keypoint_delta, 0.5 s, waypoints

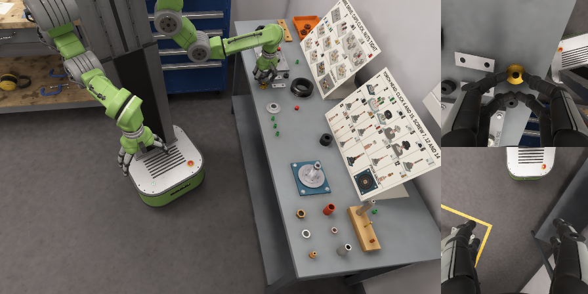R -230 787 472, 0 100 0, 83 0 56, 126, tips 18 -74 147, 18 74 147, -18 74 147, -18 -74 147. L 229 936 1008, -1 100 3, -96 0 -29, 21, tips 18 19 146, 18 -19 146, -18 -6 143, -18 9 143. Base. Camera 1761, 2 83 55, 100 -2 0

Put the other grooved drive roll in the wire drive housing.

R500500500i500500500m500500500r500500500 L501483500513499505485499497t500487495i500518493m500510496r500490496 B500500500
